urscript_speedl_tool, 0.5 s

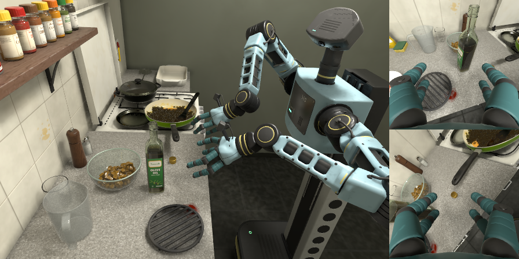R 49 530 871, -68 68 27, 67 42 62, 60, tips 19 -38 131, 19 38 131, -19 38 131, -19 -38 131. L 34 489 625, -83 51 21, 26 1 97, 100, tips 19 58 131, 19 -58 131, -19 -58 131, -19 58 131. Camera 713, 2 53 85, 100 -4 0

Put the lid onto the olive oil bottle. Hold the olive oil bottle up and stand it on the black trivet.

speedl(in_tool([-0.105, 0.009, 0.169, 0.21, 0.47, -0.94]), a=5) # right
rq_move(118) # right
set_thumb([0.000, 0.000, 0.000]) # right
set_index([0.000, 0.000, 0.000]) # right
set_middle([0.000, 0.000, 0.000]) # right
set_ring([0.000, 0.000, 0.000]) # right
speedl(in_tool([0.006, 0.127, 0.139, 0.45, 0.00, -0.27]), a=5) # left
rq_move(28) # left
set_thumb([0.000, 0.000, 0.000]) # left
set_index([0.000, 0.000, 0.000]) # left
set_middle([0.000, 0.000, 0.000]) # left
set_ring([0.000, 0.000, 0.000]) # left
